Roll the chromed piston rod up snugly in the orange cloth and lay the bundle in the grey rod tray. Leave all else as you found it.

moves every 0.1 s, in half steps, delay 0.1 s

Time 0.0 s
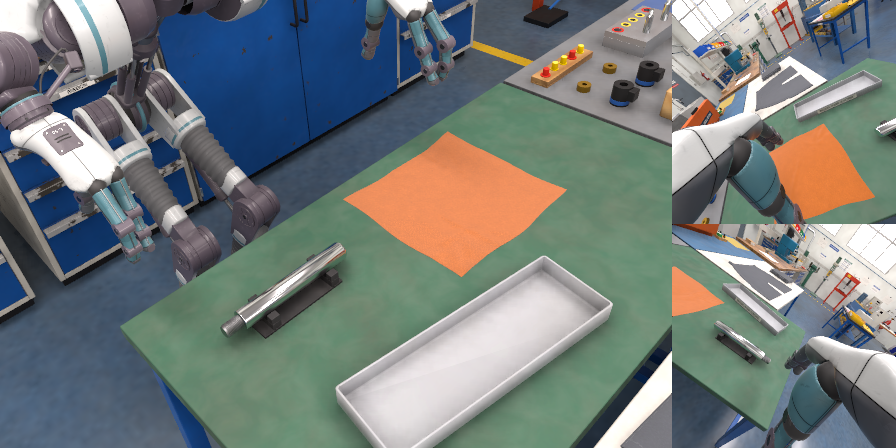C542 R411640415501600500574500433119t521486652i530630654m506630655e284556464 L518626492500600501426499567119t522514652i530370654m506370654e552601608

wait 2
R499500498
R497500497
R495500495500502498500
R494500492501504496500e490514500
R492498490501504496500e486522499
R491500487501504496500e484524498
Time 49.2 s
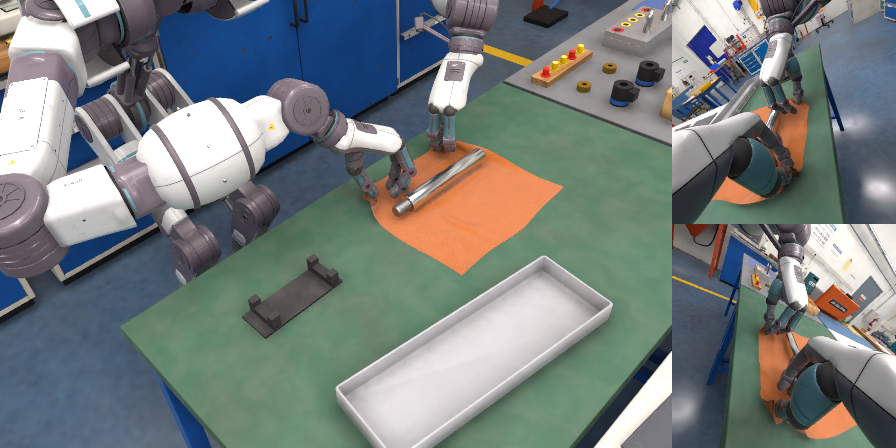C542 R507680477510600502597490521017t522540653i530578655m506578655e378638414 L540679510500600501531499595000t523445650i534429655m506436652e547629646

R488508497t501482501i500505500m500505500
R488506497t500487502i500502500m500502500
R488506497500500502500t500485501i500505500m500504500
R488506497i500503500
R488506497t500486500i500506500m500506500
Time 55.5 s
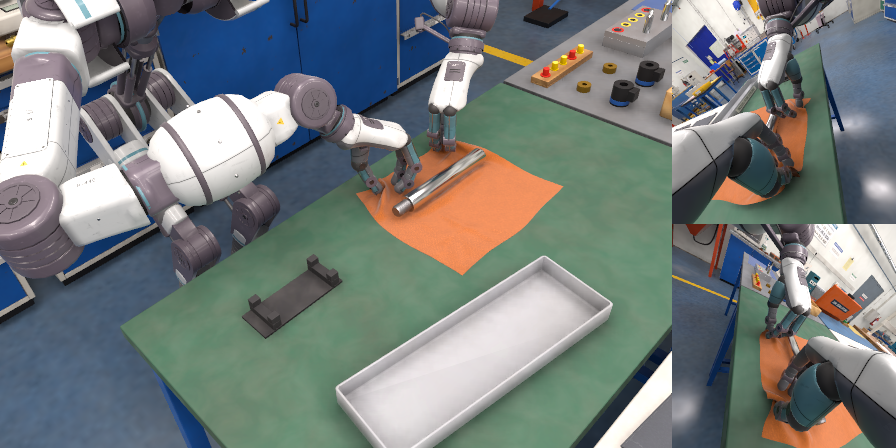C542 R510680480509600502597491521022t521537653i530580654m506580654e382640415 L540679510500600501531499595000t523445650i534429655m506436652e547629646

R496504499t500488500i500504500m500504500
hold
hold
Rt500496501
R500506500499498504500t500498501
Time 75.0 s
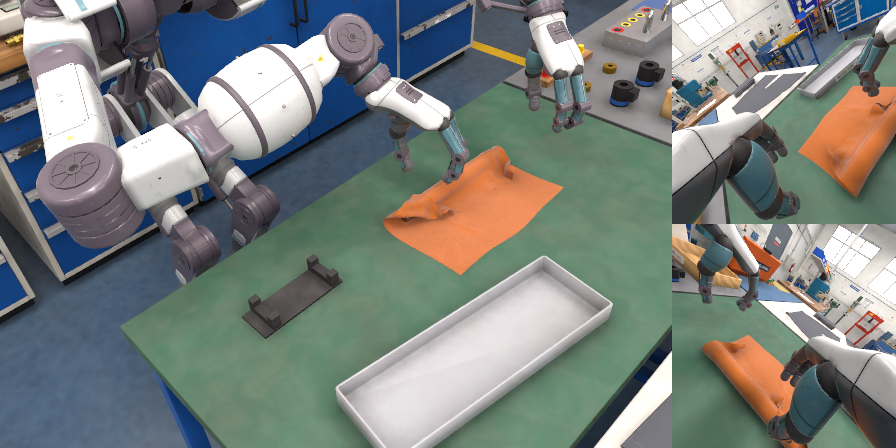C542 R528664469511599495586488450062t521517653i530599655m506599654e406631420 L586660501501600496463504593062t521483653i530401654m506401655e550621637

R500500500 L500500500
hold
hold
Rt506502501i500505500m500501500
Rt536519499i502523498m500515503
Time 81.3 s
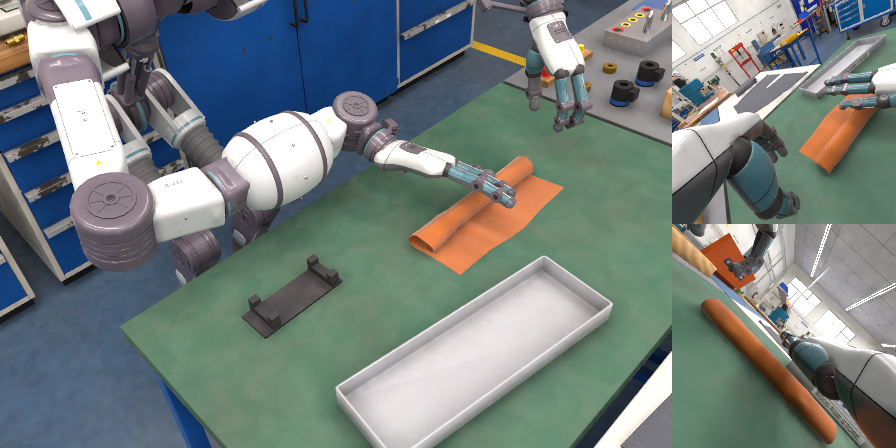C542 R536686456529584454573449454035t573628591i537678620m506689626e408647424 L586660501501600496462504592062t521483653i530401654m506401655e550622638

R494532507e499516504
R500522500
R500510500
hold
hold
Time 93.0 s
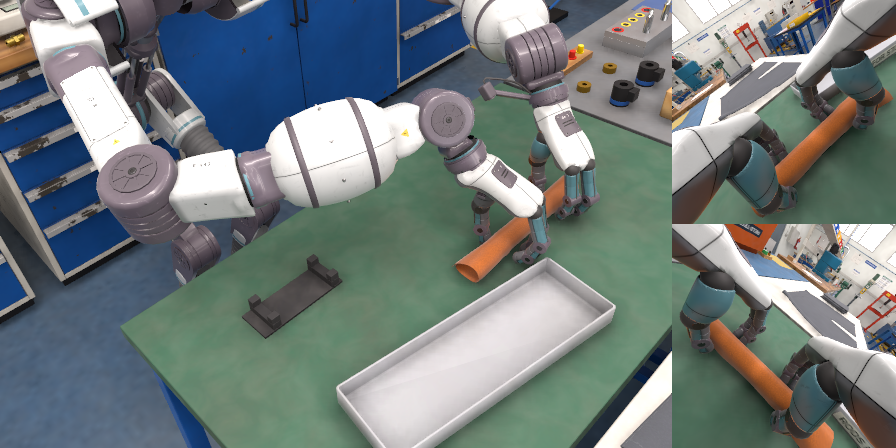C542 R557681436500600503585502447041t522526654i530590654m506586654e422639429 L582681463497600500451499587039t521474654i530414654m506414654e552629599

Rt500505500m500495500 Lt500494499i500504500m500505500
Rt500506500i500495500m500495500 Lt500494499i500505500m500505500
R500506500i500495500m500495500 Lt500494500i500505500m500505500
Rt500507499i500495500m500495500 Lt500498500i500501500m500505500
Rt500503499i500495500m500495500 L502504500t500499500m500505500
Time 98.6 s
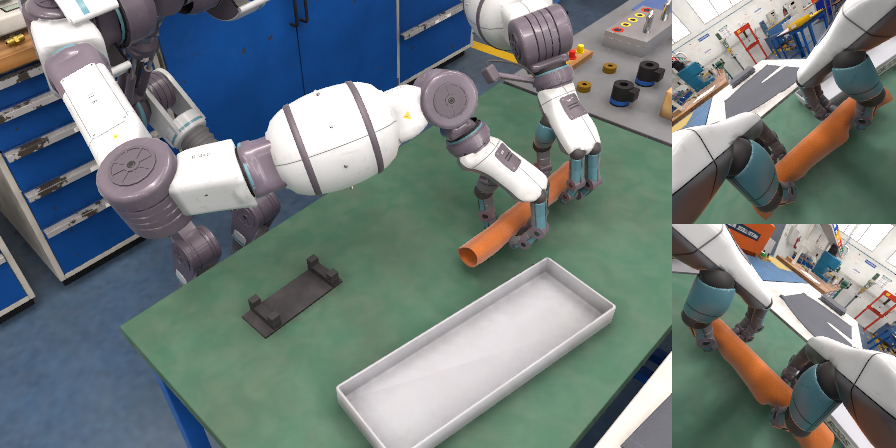C542 R557671436499600503585502447029t524529653i530581655m505576655e422634428 L582671462497600500451499587029t523469653i529417655m505422655e552625599

R468464430500506500500i499475492 L473464425500506502500m501514495e491484430
R458490411502506500500 L463490407500508500500e486492416
R457494405500506500500t500537488m501486494 L463492400500508500500e480494406
R455492407500506500500i500475491 L460492404500510500500e476498405
R456490411500506500500 L461492406498508500500t500465489e472500405
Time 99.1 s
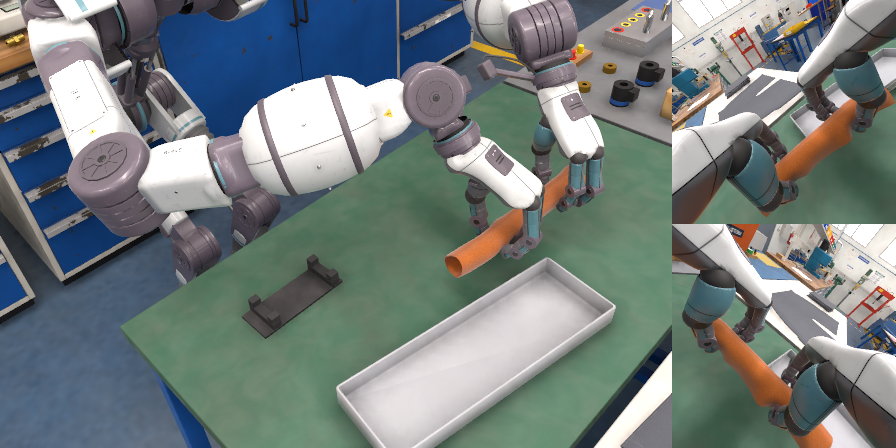C542 R548663417499600503582502443028t526529654i529581655m505576656e413629423 L575663441496600500455498589028t525468653i530418655m505423655e548620576

R456492411500506500500 L461494406499508498500e467498407
R456494411500506500500 L464494403499508498500i499523493e462494404
R457494409500506500500m501486494 L462494402498508500500e457494405
R457494409500506498500 L462494404498508500500e452494404
R458490411499506498500 L463494407498508500500t500464488i499524492m501514494e446492402
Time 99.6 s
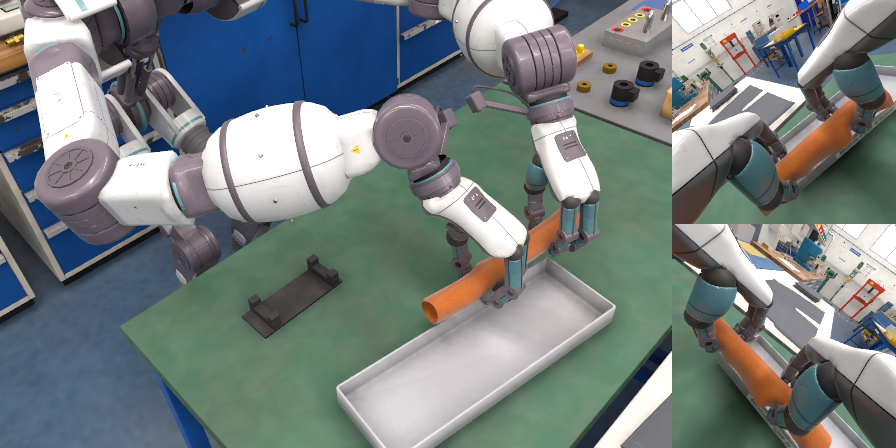C542 R537663394499600504578503438028t527529654i530580655m506575655e404629419 L566663417496600500460498592027t526468654i530418655m505423655e538620552

R457492415498506500500 L465494409499508498500e438494400
R462502427500506500500 L468504422499508498500e441500413
R471512441500504500500 L476512438e449504432
R483520467 L488520466e470506462
R493520488 L495520486e487510485
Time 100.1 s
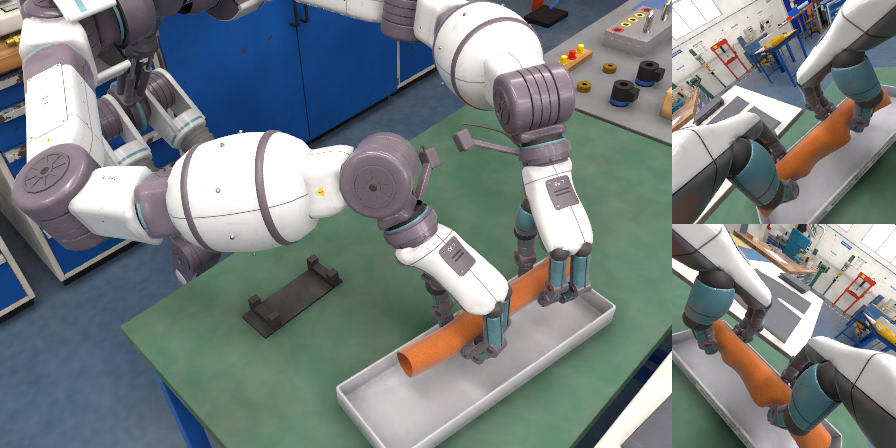C542 R529666375500600504575503434027t528530654i530580655m506575655e399629417 L558666397497600500466498594027t526468654i529418655m505423655e525620532

R498510501 L500510502e501508502
L501500504e501504502
Le501500502
L499494504500502500500
hold
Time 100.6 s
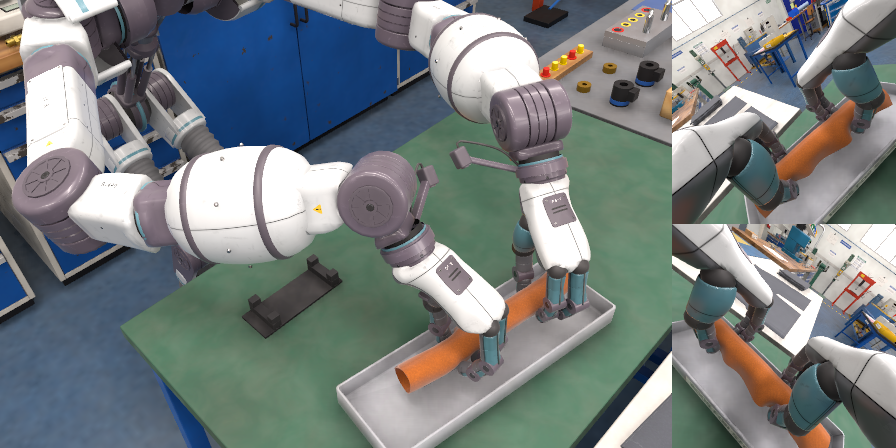C542 R528669374500600503575502434027t528530654i530580655m506575656e399631417 L558668396497600500466499594027t526468654i529418655m505423655e524621532

hold
hold
hold
hold
hold
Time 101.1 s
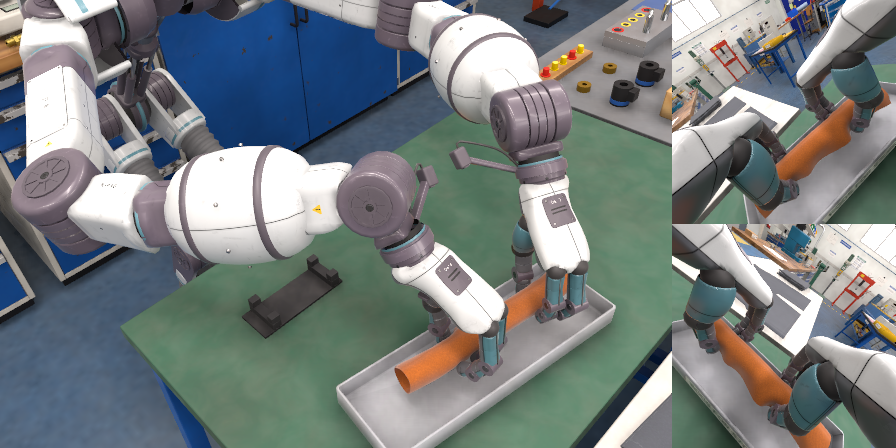C542 R528669374500600503575502434027t528530654i530580655m506575655e399631417 L558669396497600500466499594027t527468654i529418655m505423655e525621532

hold
hold
hold
hold
hold
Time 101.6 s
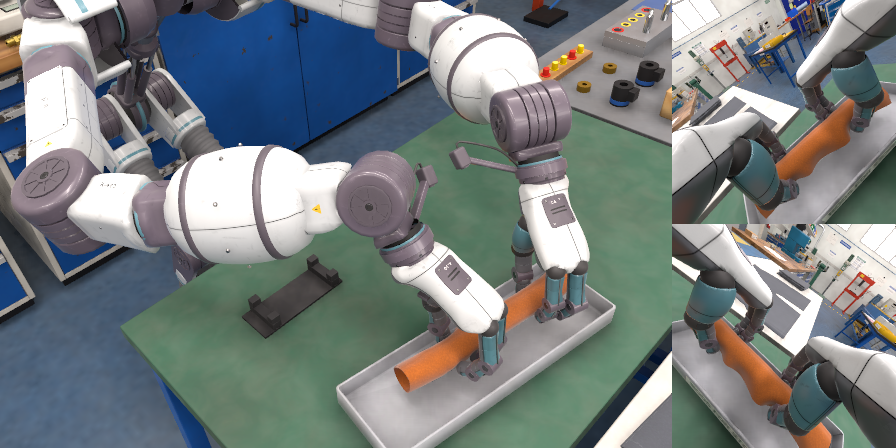C542 R528669374500600503575502434026t528530654i530580655m506575655e399631417 L558669396497600500466499594026t527467654i529419655m505424655e525621532

hold
hold
hold
hold
hold
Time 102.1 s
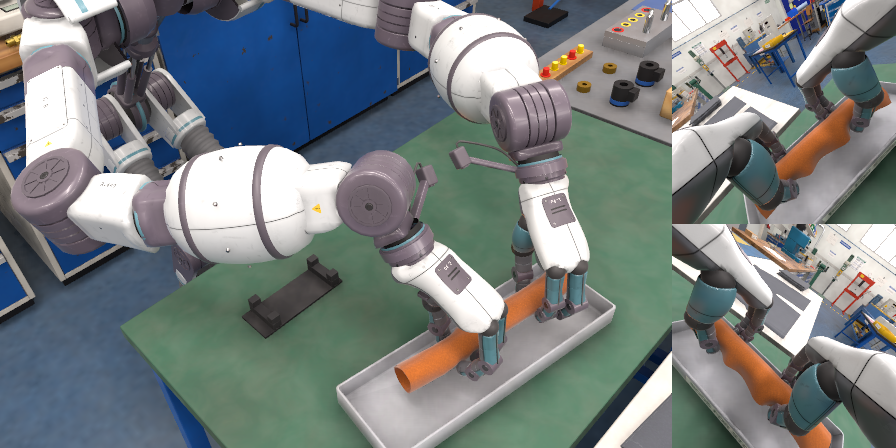C542 R528669374500600503575502434027t528530654i530580655m506575656e399631417 L558669396497600500466499594025t527467654i529419655m505424655e525621532

hold
hold
hold
hold
hold
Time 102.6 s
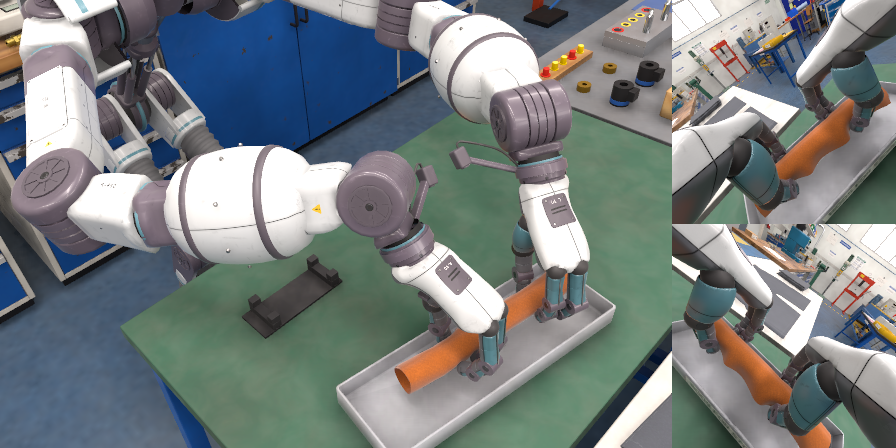C542 R528669374500600503575502434026t528531654i530580655m506575656e399631417 L558669396497600500466499594026t527467654i529419655m505424655e525621532

hold
hold
hold
hold
Lm501513495
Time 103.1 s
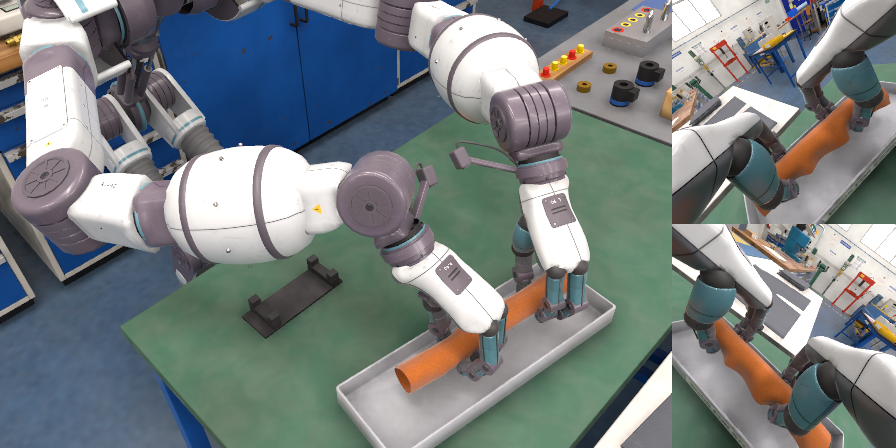C542 R528669374500600503575502434026t528531654i530580655m506575655e399631417 L558669396497600500466499594025t527467654i529419655m505424655e525621532

hold
hold
hold
hold
hold
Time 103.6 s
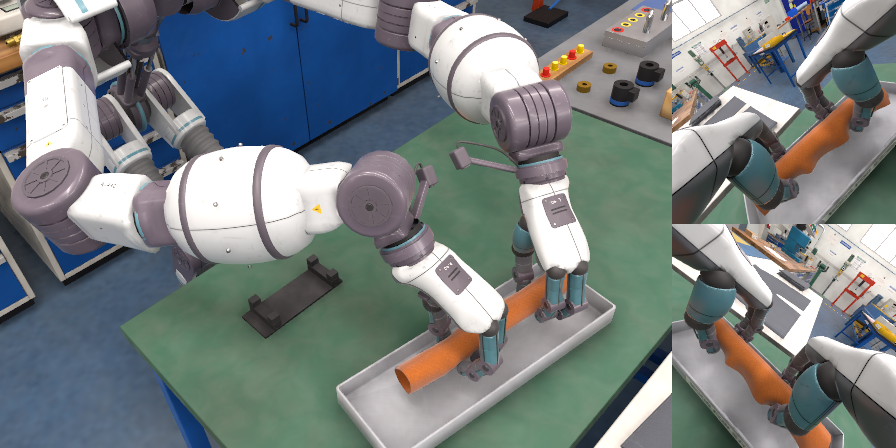C542 R528669374500600503575502434026t528531654i530580655m506575655e399631417 L558669396497600500466499594024t527466653i529419655m505424655e525621532

hold
hold
hold
R500504502 L500504502
R500516500 L502516500
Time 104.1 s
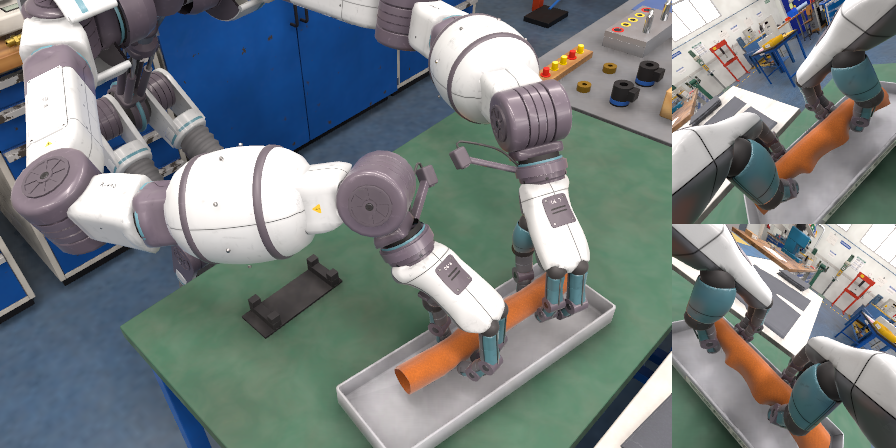C542 R528669374500600503575502434026t528530654i530580655m506575655e399631417 L558669396497600500466499594023t527465653i529419655m505424655e525621532

R500530500500500500500 L502530500
R500532500 L502534500
R499530504 L500530502m501512495
R497518505 L497520505
R494512509 L494512509
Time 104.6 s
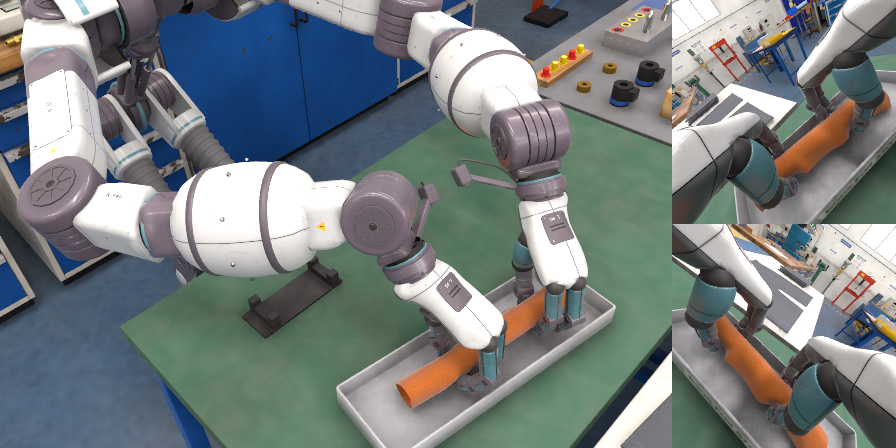C542 R529677374500600503575502434026t528531654i530580655m506575656e399635418 L559677396497600500466499594019t527463653i529420654m506426654e524626532

R493514511t498535489 L492512508t498470489e509502515
Rt496526493i500485495m500494496 L494508507t497480493i501514495m500504497e506500508
R497502503t494507498i500501499m500508499 Lt496499499i501499499m500491500
Rt494494500i500512500m500513500 Lt495513500i501488500m500484500
Rt494492500i500513500m500518500 Lt495516501i501487501m500482501
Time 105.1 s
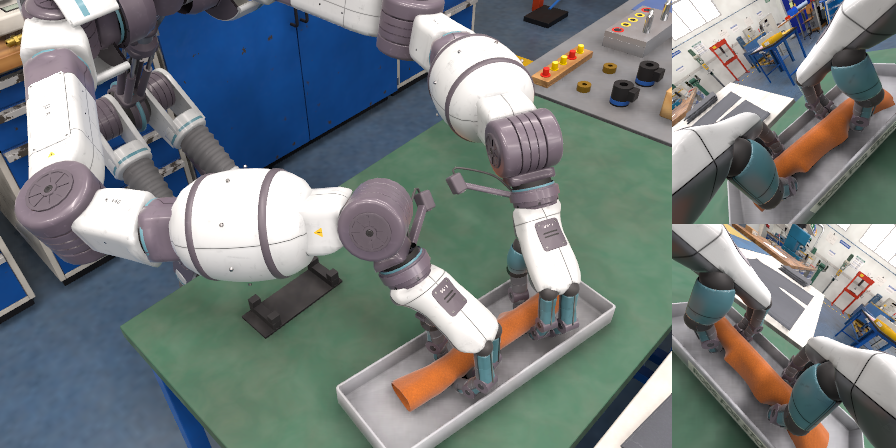C542 R528680375500600503575502433029t526530653i530582655m506579654e397637418 L557680397497600500466499594024t525464652i529418654m506422654e526627533

Rt495491500i500512500m500513500 Lt496514500i500489500m500486500
Rt498495500i500508500m500510500 Lt498506500i500496500
Rt500499500i500501500m500507500 Lt500501500m500494500
Ri500498500m500506500 Li500502500
Lt501498500
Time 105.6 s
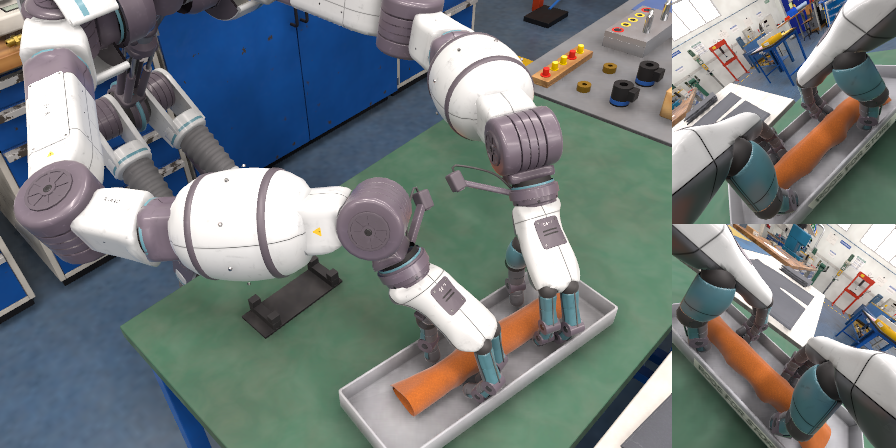C542 R528679376500600503575502434051t521522653i530595655m506593654e397637418 L557679397497600500466499594052t521479653i530406654m506406654e526627534

Ri500498500 Lt500499500i500501500m500497501
Ri500499500m500504501
Lm500498501
Rm500503501 Lm500499500
hold
Lm501500500
R500494498m500502501 L502494499
R500482498m500501501 L502482499m500500501
R500464498m500501500 L500462500m500501500
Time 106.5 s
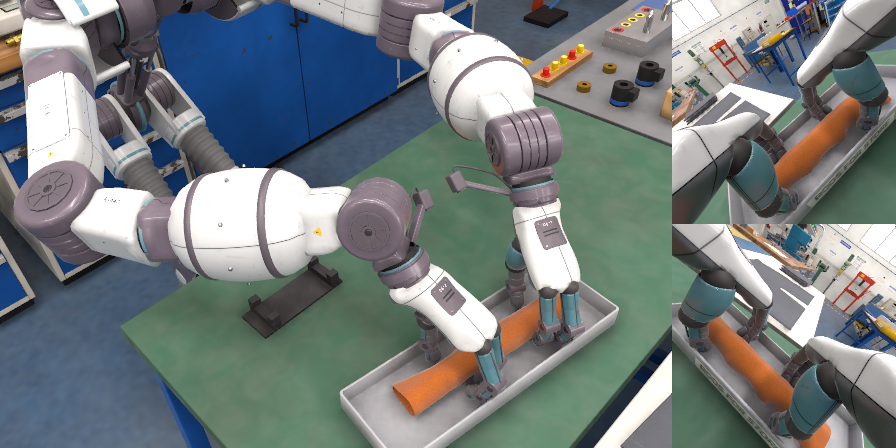C542 R528679376500600503575502434051t521523653i530593655m506595655e397636418 L558679397497600500466499594051t521478653i530407654m507405655e525626533

R500448500m500499500e503472497 L498446501m499501500
R500436502m500498499e503466497 L500436502m500501499
R500432502e505466497 L500434502m500501500
R495436505e499472498 L497434505
R485440509m500499500e487474495 L492440515
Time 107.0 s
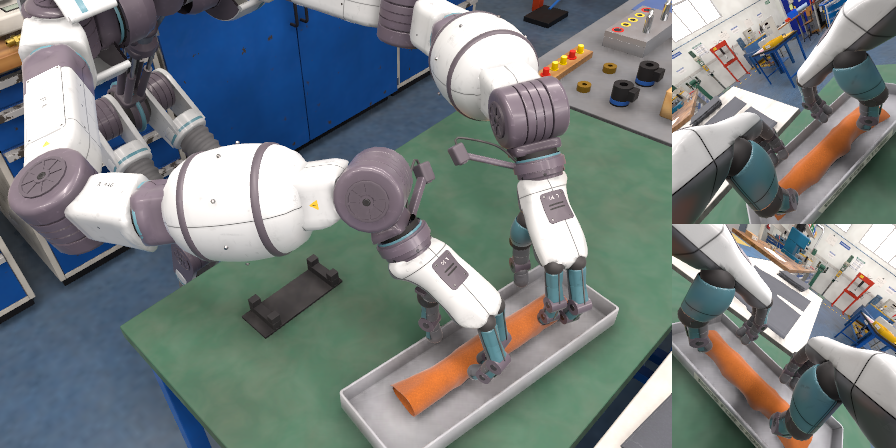C542 R528665376500600503575502434050t521523653i530593655m506594654e398629417 L557665397497600500466499594050t521478653i530407654m506406655e526619533

R466446520500502500500 L482444533
R445454538 L467454558
R428464550 L459462576e559488587
R420468557 L454466586e557486594
R421472555 L453470583e547486584
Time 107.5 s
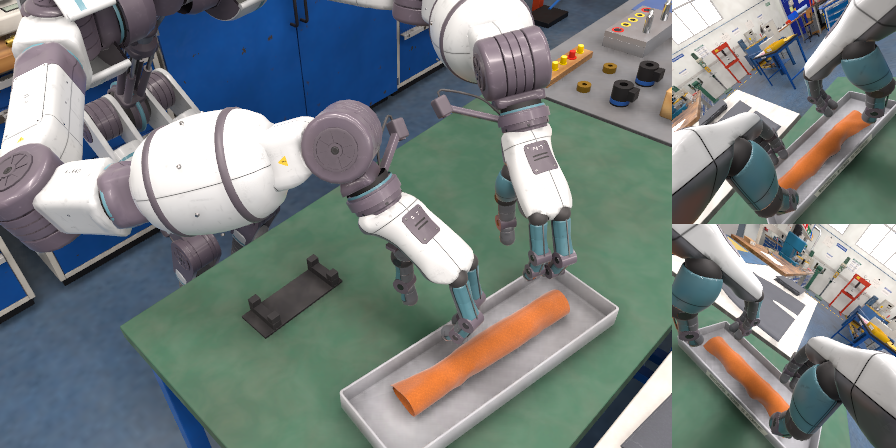C542 R516653384501600502574501433050t521523653i530593655m506593654e384626413 L551653410498600499466500594050t521477653i530407654m506407655e538614550

R426476548 L456476578e538492573
R441482539 L464480561e527492558
R458488529 L474486545
R475494519 L485494527
hold
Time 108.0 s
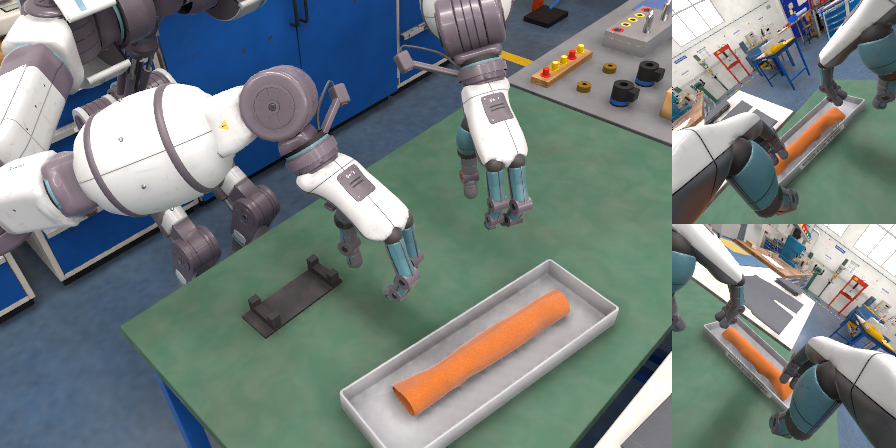C542 R501648394501600502575501433050t521523653i530593655m506593654e371626411 L542647426498600499466500594050t521477653i530407654m506407655e544612564

R498500501
hold
L500500500
hold
hold
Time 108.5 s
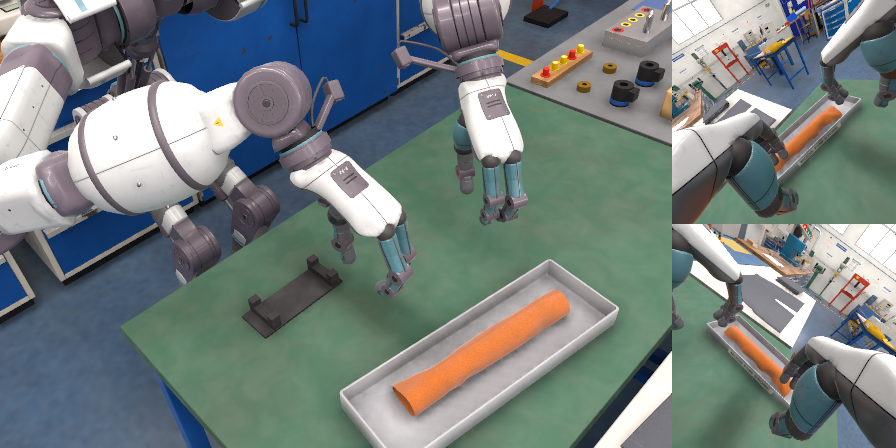C542 R500647395500600503575502433050t521523653i530593655m506593654e371625411 L541647426497600500466499594050t521477653i530407654m506407655e544612564

hold
hold
hold
hold
hold
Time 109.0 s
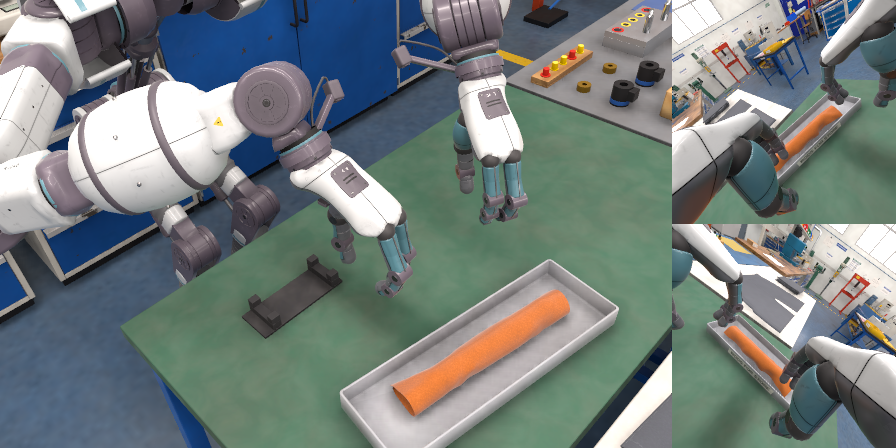C542 R500647395500600503575502433050t521523653i530593655m506593654e371625411 L541647426497600500466499594050t521477653i530407654m506407655e544612564

hold
hold
hold
hold
hold
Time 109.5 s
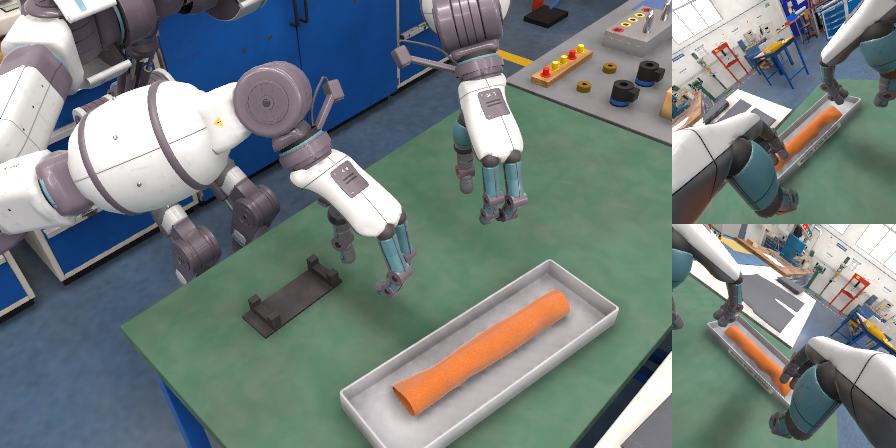C542 R500647395500600503575502433050t521523653i530593655m506593654e371625411 L541647426497600500466499594050t521477653i530407654m506407655e544612564

done
